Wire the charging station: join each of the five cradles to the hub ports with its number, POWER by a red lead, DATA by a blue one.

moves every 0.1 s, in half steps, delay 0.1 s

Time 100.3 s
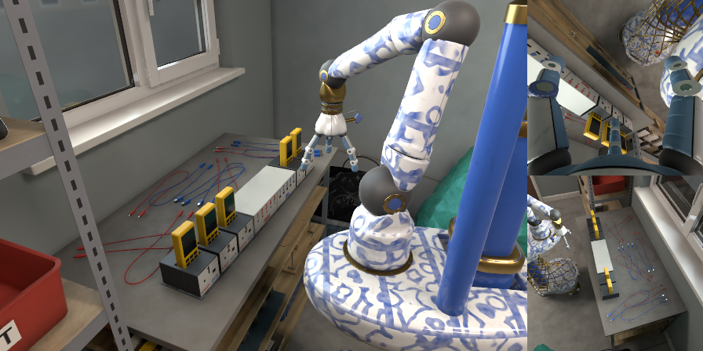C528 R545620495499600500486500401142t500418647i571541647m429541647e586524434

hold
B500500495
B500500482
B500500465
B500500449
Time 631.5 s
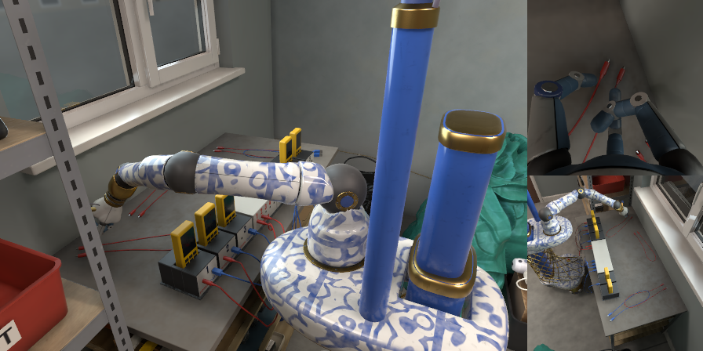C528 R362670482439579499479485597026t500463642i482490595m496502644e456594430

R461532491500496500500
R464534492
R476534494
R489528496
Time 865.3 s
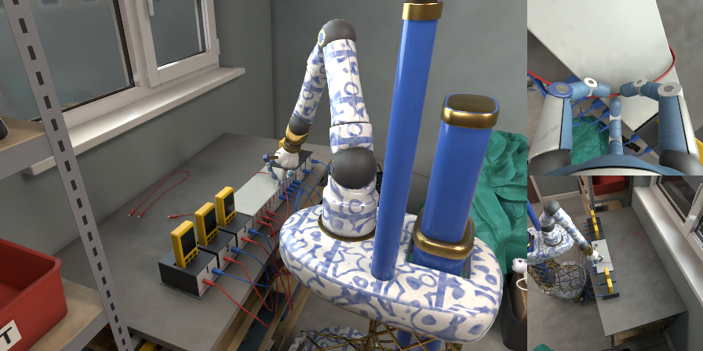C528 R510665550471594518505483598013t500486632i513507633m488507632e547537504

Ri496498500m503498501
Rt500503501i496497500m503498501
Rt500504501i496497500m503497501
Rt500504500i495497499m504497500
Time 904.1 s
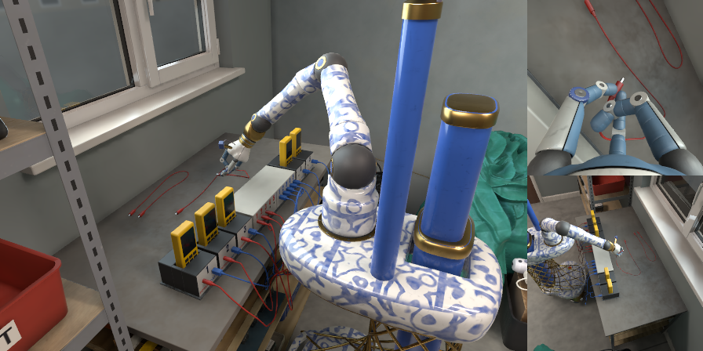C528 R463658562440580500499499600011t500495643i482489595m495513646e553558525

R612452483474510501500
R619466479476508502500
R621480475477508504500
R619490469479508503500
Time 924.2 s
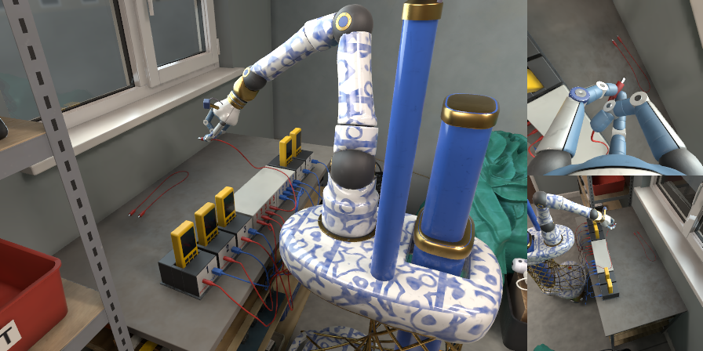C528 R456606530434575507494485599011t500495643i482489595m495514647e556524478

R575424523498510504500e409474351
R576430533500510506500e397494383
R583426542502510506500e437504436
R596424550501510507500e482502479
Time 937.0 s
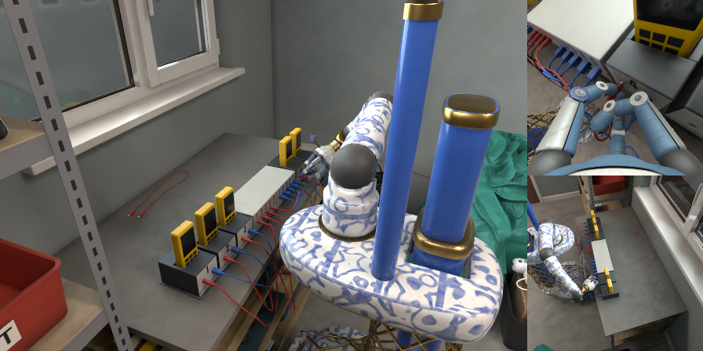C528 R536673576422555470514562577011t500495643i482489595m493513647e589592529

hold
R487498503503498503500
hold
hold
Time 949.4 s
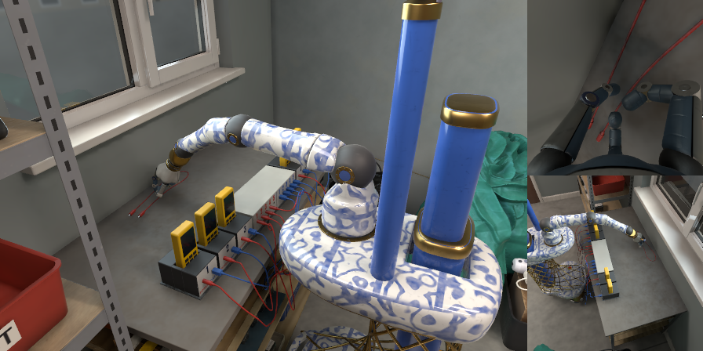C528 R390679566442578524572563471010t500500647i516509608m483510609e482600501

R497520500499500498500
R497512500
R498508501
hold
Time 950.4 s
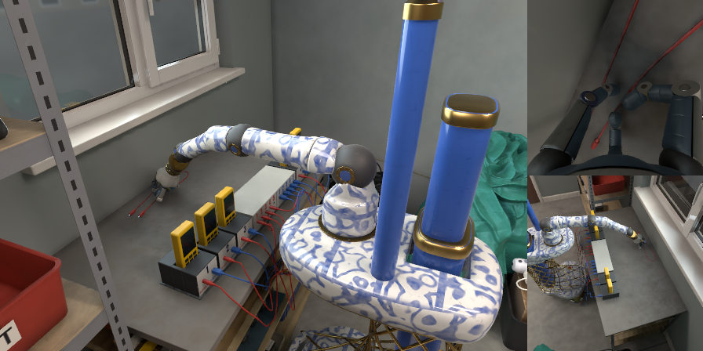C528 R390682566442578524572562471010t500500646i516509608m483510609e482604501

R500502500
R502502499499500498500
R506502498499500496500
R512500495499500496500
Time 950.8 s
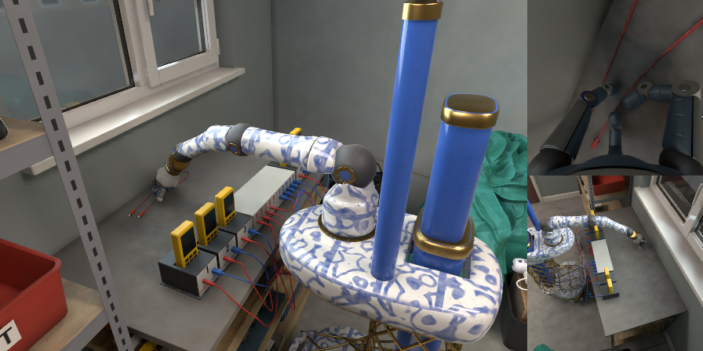C528 R390682566443579523573561470011t500498647i516509608m483510609e482603501

R518500493499500496500
R522500492496500493500t500503499
R526500488494500490500
R537500484494500487500t500503499
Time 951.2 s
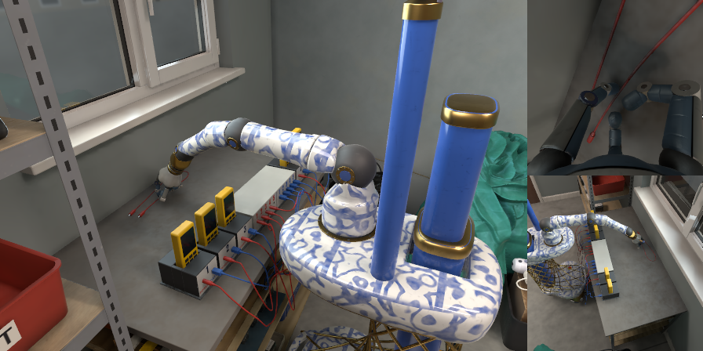C528 R395682564447582522576557469011t500498648i516509608m483510609e482598500

R547498481495500485500t500504498
R550498478495500485500
R551496480494500487500t500504498
R551494480494500487500
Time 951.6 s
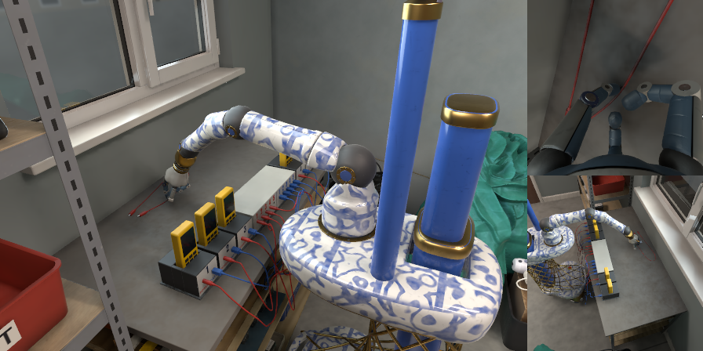C528 R405682560455587519581548467010t500501646i516509608m483510609e482587497

R551492480494500487500t500501500
R550494478494500487500t500499500
R551498480495500488500t500498501
R551500480495500488500
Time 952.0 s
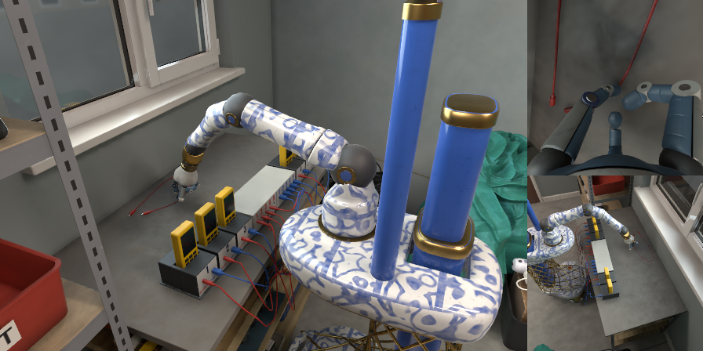C528 R417681555463592515585540465010t500501646i516509608m483510609e483578495

R551500480494500487500
R551500480495500485500
R551496480495500488500
R539492485496498493500
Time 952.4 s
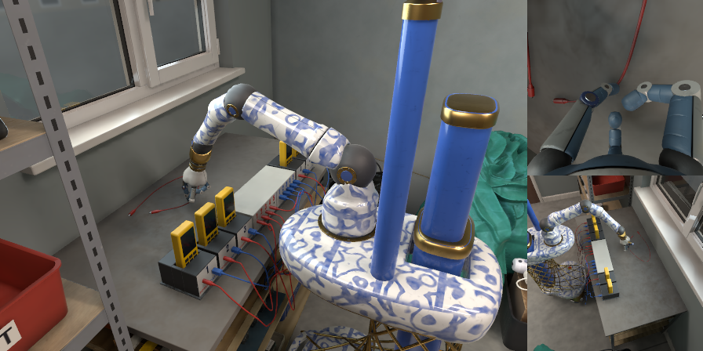C528 R428681551471595512588531463010t500499647i516509608m483510609e485571493

R519490494t500501499
hold
hold
hold
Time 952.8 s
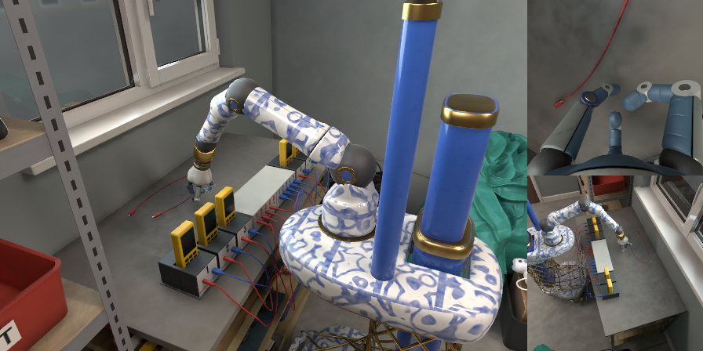C528 R431680550472595511588530464010t500500646i516509608m483510609e486569492

R496482501
R490462503
R490442503
R493434501
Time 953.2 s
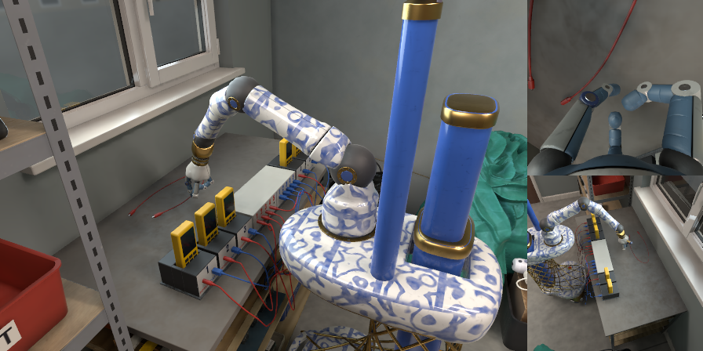C528 R429673550472595511588530464010t500500646i516509608m483510609e486566490

R497438503
R498452501
R500464500
R500474500
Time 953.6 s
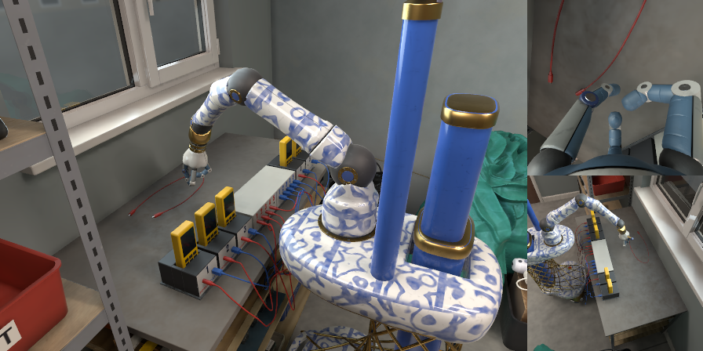C528 R429661551472595511588530464010t500500646i516509608m483510609e488561487

R500486500
hold
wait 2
Rt500496502i501500504m499500504
Rt500476508i508505522m492505521
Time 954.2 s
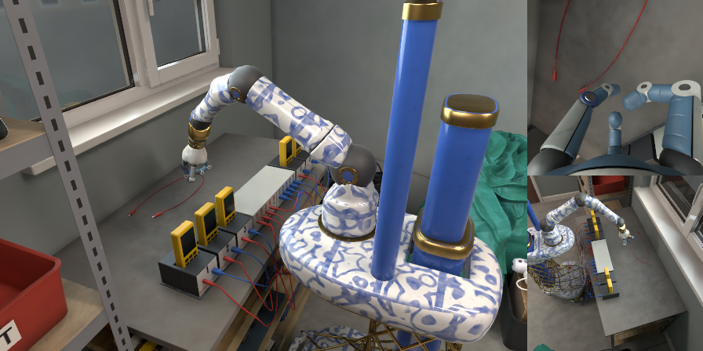C528 R429660550472595511588530464010t500500646i516509608m483510609e488560487

Rt500447508i529517537m471517537
Rt500436502i543525533m457525533
Rt500446494i545526516m455526516
Rt500466491
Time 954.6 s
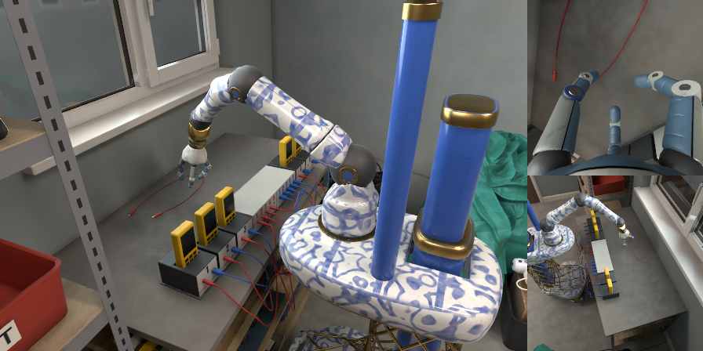C528 R429660550472595511588530464099t500442654i550529647m450529647e488560487

Ri514508498m486508498
Rt500493497i505503499
hold
Rt500506500i493496501m506496501
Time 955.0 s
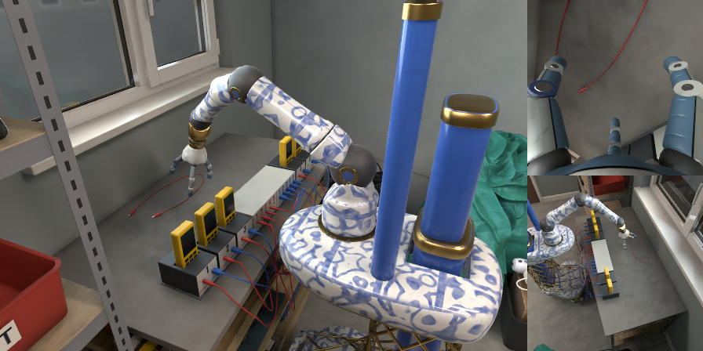C528 R429660550472595511588530464142t500418647i571541646m429541647e488560487

Rt500509502i480488506m514492504
Rt500509502i480488505m514492504
Rt500510501i480488503m513492502
Rt500507501i479488501m510494501
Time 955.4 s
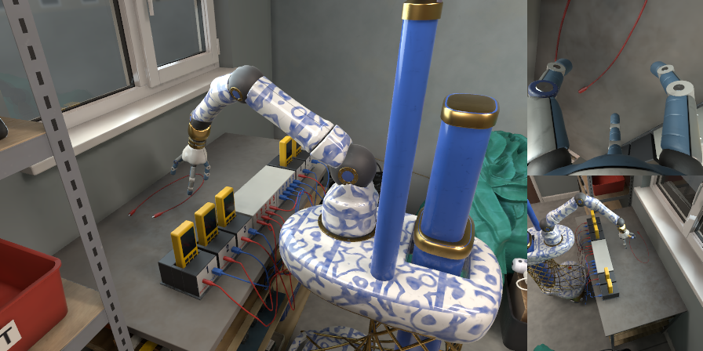C528 R429660550472595511588530464114t500429649i550529652m444532650e488560487

Rt500507501i480488500m508496500
Rt500508500i480489498m507496499
Rt500508499i480489496m506497498
Rt500509498i481489494m506497498
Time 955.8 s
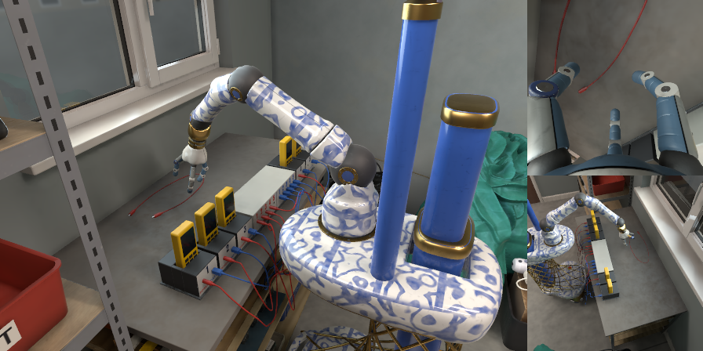C528 R429660550472595511588530464080t500440649i526515650m454527649e488560487

Rt500510498i481489493m506497498
Ri482490491m506497498
Ri483490490
Ri484491488
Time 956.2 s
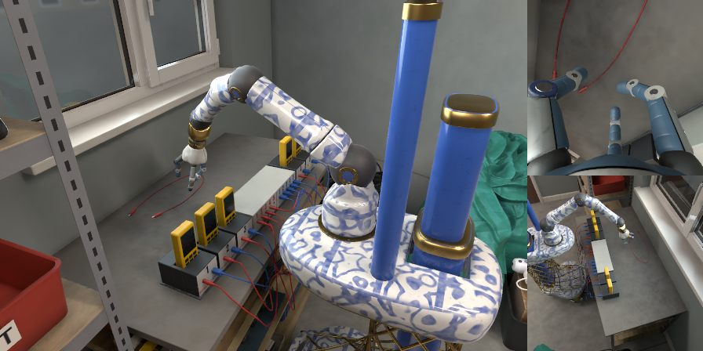C528 R429660550472595511588530464052t500449647i504503641m460523647e488560487

R497500500502494499500i485491487
R493502498505482496500i486492486
R488504495508468493500i487493485
R482506492511454491500i491495487
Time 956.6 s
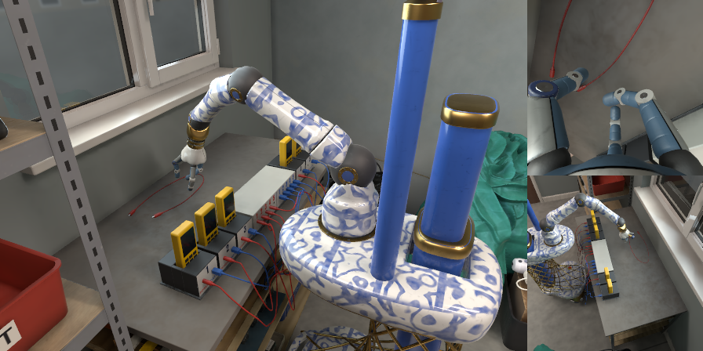C528 R427660550474596511593528477058t500449647i487493625m461523647e488561487

R478506490515444490500i495497490
R477504491516440491500i497498492
R477506488516440494500i499499492
R478506490517440496500i499499493
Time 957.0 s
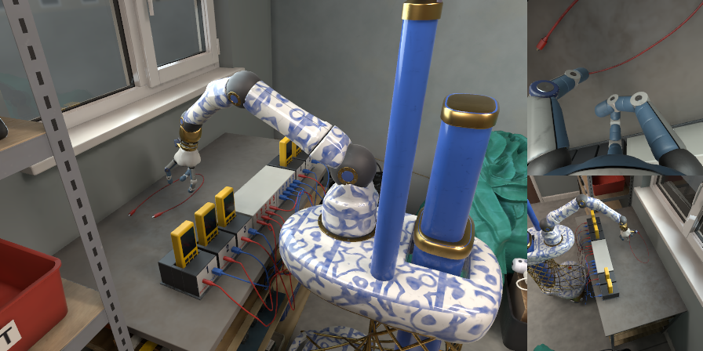C528 R422662548476596511595522522062t500450647i481489613m461523647e487564488

R478506490519438497500t500504498i500500493
R477506491517438498500t500502498i500500493
R478506490517440501500i500500493
R479506491517440504500t500501498i500500493
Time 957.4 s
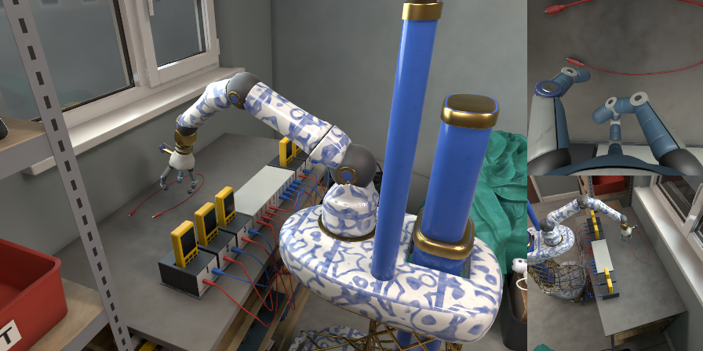C528 R417663546472595512575514565061t500452645i481489604m461523647e487565490

R479504491516438507500t500502498i501500493
R479506491516438510500t500503499i501501494
R479506491516438510500t500503498
R479506491515440511500t500504498
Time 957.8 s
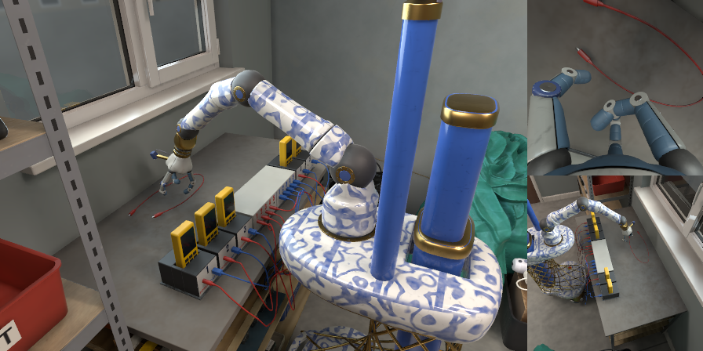C528 R412665544463592509536506593058t500455643i482490596m461523647e491565496

R481506493512438514500i500500499
R482508494510438515500t500504498
R482508494509438516500t500504498
R481506493509438516500
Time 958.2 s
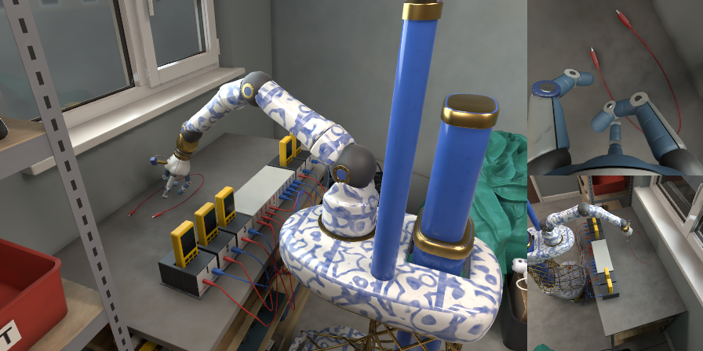C528 R408666542452588497490499600055t500460640i482490595m461523647e496570507

R482506494506438516500
R480508496504438517500
R482508497502444517500
R486506496502454514500
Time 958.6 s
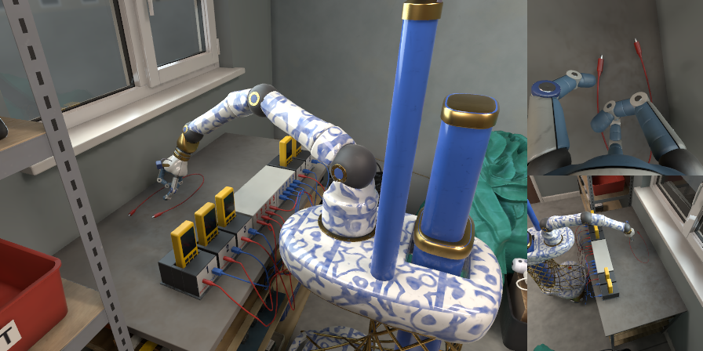C528 R403668540448583477448491585054t500462640i482490595m461523647e499583515

R489506496501466510500
R492504497499474508500
R496502498500484506500
R500500500500494503500
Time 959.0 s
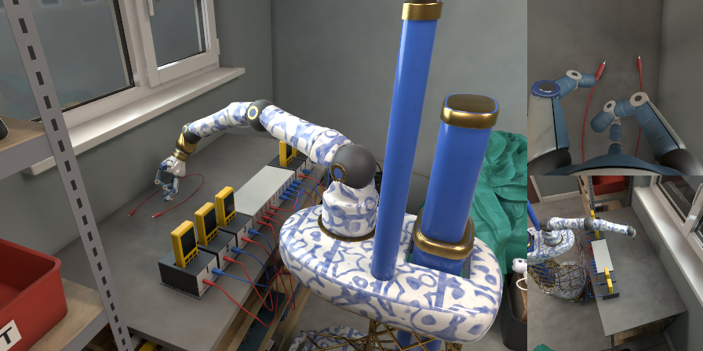C528 R402668539449580467433487573054t500462640i482490595m461523647e497592517

R500500500
hold
hold
Rm512492501
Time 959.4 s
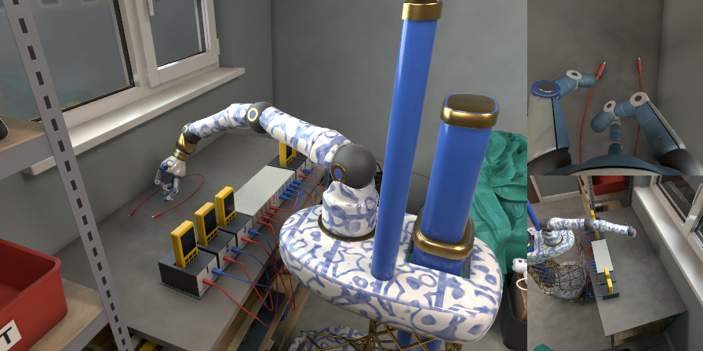C528 R402669539449579467432487573054t500462640i482490595m461523647e497593517

Rm508495503
Rm508495503
Rm510494501
Rm512493499
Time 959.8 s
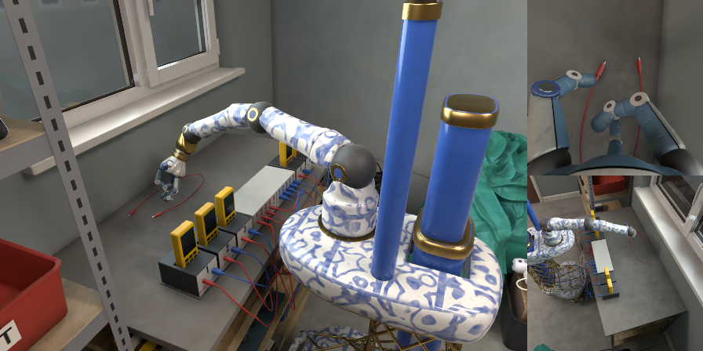C528 R402669539449579467432487573046t500462640i482490595m471517650e497593517

Rm513492498
Rt500499501m513492498
Rm513492497
Rm513493496
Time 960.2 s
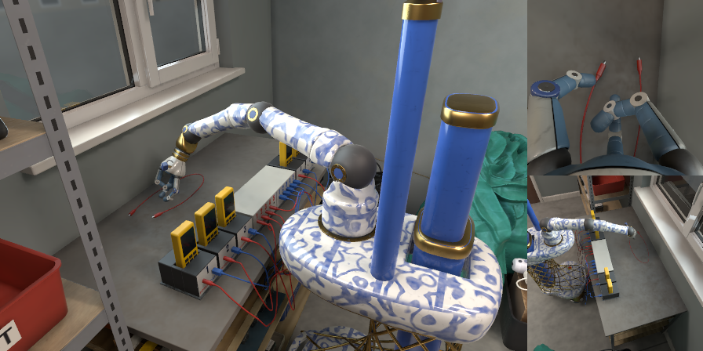C528 R402669539449579467432487573034t500461640i482490595m487507648e497593517

Rt500499501
Rm506497498
hold
R499502498t500499501
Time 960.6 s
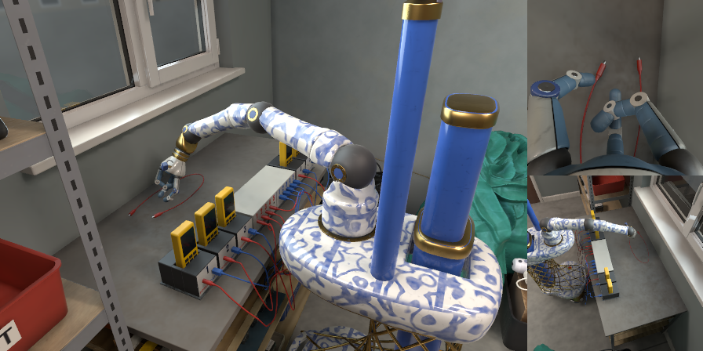C528 R402669539449579467432487573028t500460641i482490595m496503644e497593517

R492512488
R486526478500498500500
R483536475
R483538475
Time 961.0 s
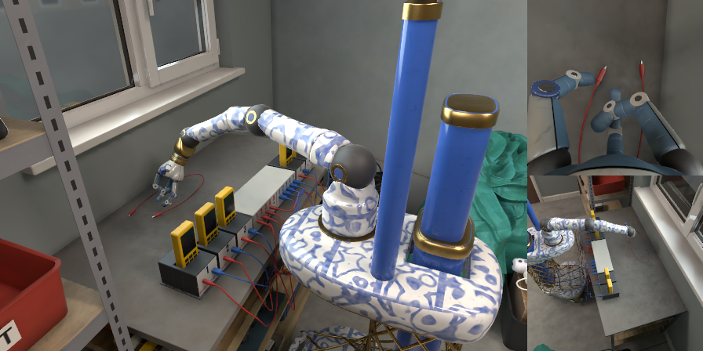C528 R399674535449579466432487572028t500459642i482490595m496502644e495596515

R490536482
R493528492500500500500
R499522498
R500516500
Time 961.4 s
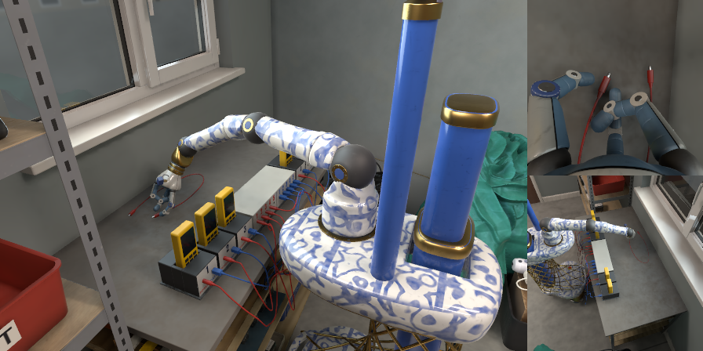C528 R397680533450579466432487572028t500459642i482490595m496502644e493601514

R500512500
R500508500
hold
hold
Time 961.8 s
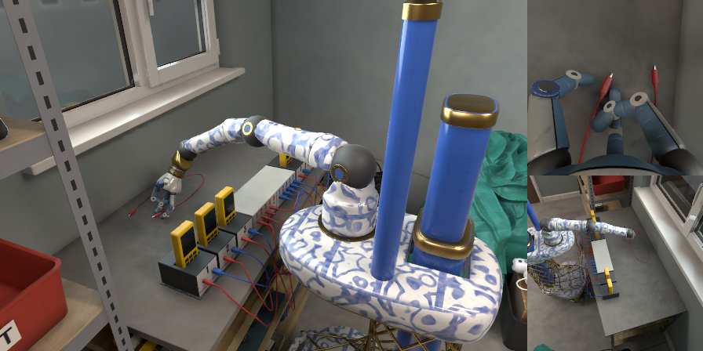C528 R397682533450579466432487572028t500459642i482490595m496502644e493603514

Rt500501499
Rt500520498
Rt500522498
hold
hold
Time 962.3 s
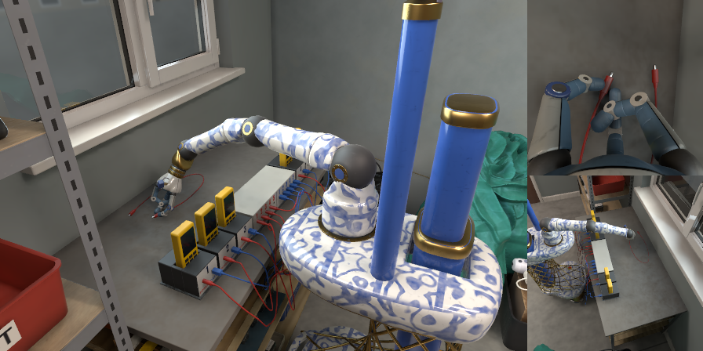C528 R397682533450579466432487572015t500479640i482490595m496502644e493602514

Rt500505499
Rt500508497
Rt500508497m499499499
Rm499497498
